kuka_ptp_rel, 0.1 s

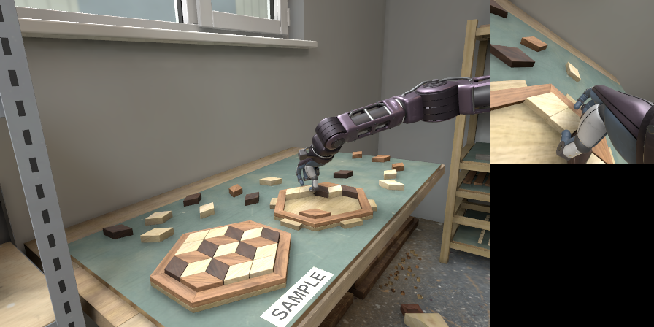R joints 82 -2 -102 43 54 -72 91, 665 -12 37, 1 -1 -100, 82 -57 2, 27, tips 14 12 91, 14 65 91, 5 38 53, -9 35 47, -18 35 43. Torso joints 594. Base. Camera 274 788 359, 58 -77 -26, -80 -59 -5

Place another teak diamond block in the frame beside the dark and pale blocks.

PTP_REL {A1 1.68, A2 3.05, A3 -0.03, A4 4.74, A5 0.56, A6 -1.10, A7 0.37}
GRIP(27.1)
SET_middle({middle_x 0.0, middle_y 0.0, middle_z 2.5})
SET_ring({ring_x 0.1, ring_y -0.6, ring_z 3.3})
SET_little({little_x -0.2, little_y -0.5, little_z 1.5})
